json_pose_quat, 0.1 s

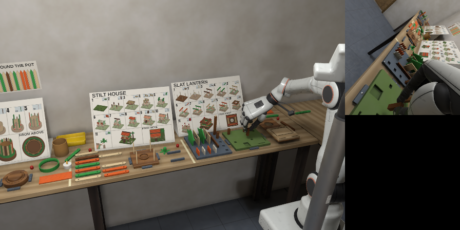R 580 31 83, 36 -2 -93, 6 100 1, 0, tips 20 51 177, 23 79 179, 9 63 94, -15 59 84, -31 57 76. Base. Camera -592 793 871, 85 -25 -46, -29 -96 -1
{"arm": {"position": [0.580, 0.031, 0.083], "rotation": [0.182, 0.029, 0.983, -0.002], "gripper": 0.000, "thumb": [0.020, 0.051, 0.177], "index": [0.023, 0.079, 0.179], "middle": [0.009, 0.063, 0.094], "ring": [-0.015, 0.059, 0.084], "little": [-0.031, 0.057, 0.076]}, "base": [0.000, 0.000, 0.000]}

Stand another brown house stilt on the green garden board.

{"arm": {"position": [0.576, 0.008, 0.071], "rotation": [0.178, 0.029, 0.984, -0.007], "thumb": [0.021, 0.057, 0.175], "index": [0.024, 0.074, 0.177], "middle": [0.009, 0.062, 0.094], "ring": [-0.015, 0.060, 0.083]}}
